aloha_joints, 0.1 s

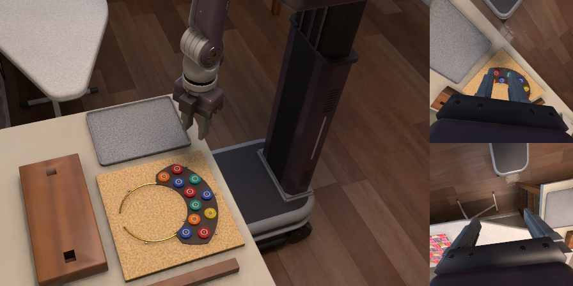R joints -9 27 19 131 0 3 10, 318 -146 234, 0 0 -100, 0 100 0, 94. L joints 21 29 59 83 0 8 13, 360 302 126, 2 1 -100, -55 83 0, 32. Torso joints 928. Base. Camera 639 991 924, -29 -60 -75, -93 36 7
[0.362, 0.502, 1.033, 1.444, -0.006, 0.142, 0.231, 0.35, -0.166, 0.477, 0.332, 2.281, -0.003, 0.053, 0.168, 1.00, 0.928, 0.000, 0.000, 0.000]

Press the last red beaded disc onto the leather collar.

[0.360, 0.415, 1.064, 1.537, -0.009, 0.115, 0.236, 0.35, -0.166, 0.479, 0.331, 2.279, -0.002, 0.054, 0.167, 1.00, 0.927, 0.000, 0.000, 0.000]
